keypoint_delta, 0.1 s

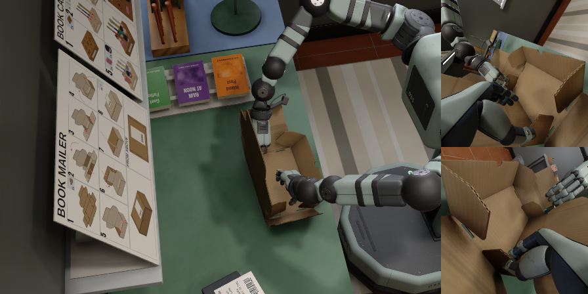R 11 1602 1058, -26 97 4, 15 8 -99, 0, tips 12 30 104, 17 39 104, 6 41 104, -11 42 101. L 91 1539 862, -22 97 -2, 19 3 -98, 53, tips 12 -7 104, 18 -71 105, 3 -73 105, -9 -84 99. Base. Camera 1653, -6 83 55, 100 7 0

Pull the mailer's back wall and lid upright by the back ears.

R499509502502501501502501501t505533482i498484491m498493496r500498499 L491489506520508512497497514t500503500i500498500m500499500r498508503 B500500500
